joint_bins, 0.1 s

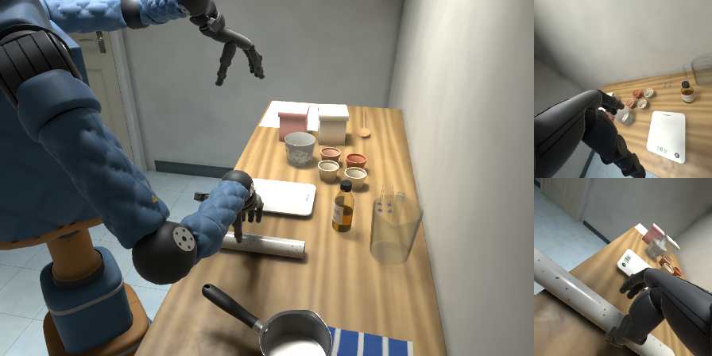R joints 15 46 -47 106 45 -45 -4, 391 -199 967, -1 0 -100, 69 72 0, 67, tips 17 5 124, 27 89 125, 6 89 125, -16 87 121. L joints 86 10 -77 98 50 -98 80, 497 -26 1301, 0 0 -100, -100 0 0, 96, tips 17 13 122, 29 -106 123, 6 -107 125, -18 -107 121. Torso joints 605. Camera -22 -943 1641, 47 71 -53, 83 -55 0

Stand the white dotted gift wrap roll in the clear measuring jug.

127 126 126 122 128 133 125 157 128 130 128 128 127 128 128 128 128 128 126 128 128 128 128 128 128 128 128 255 128 128 128 128 128 128 128 128 128 128 128 128 128
